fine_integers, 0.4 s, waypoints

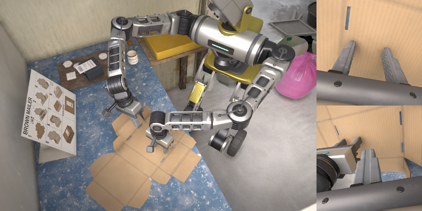R 528 -133 143, 0 27 -96, -1 -96 -27, 0. L 509 -30 14, 0 0 -100, 1 -100 0, 45. Base. Camera 887 305 975, -46 -40 -79, -60 80 -5
52763,-13312,14264,-28649,75,55,0,50853,-3024,1441,-31405,-91,-73,4500,0,0,0

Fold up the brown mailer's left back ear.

53990,-11211,9254,-31033,67,5,1500,54374,1538,4384,-31413,-13,3,2007,10,1,9
